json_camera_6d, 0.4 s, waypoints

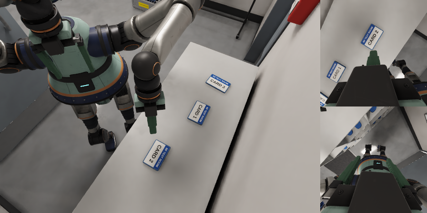R -241 -101 502, 0 49 87, -96 23 -14, 80. L -23 74 570, 5 75 66, -99 11 -5, 0. Camera 607, 0 -49 -87
{"right": {"position": [-0.241, -0.101, 0.502], "rotation": [0.270, 0.838, -0.474, -0.963, 0.233, -0.137], "gripper": 0.080}, "left": {"position": [-0.023, 0.074, 0.570], "rotation": [0.115, 0.653, -0.748, -0.992, 0.111, -0.055], "gripper": 0.000}}

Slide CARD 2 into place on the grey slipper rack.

{"right": {"position": [-0.242, -0.101, 0.502], "rotation": [0.270, 0.839, -0.473, -0.963, 0.233, -0.137], "gripper": 0.080}, "left": {"position": [-0.007, 0.149, 0.563], "rotation": [0.079, 0.581, -0.810, -0.996, 0.088, -0.035], "gripper": 0.001}}
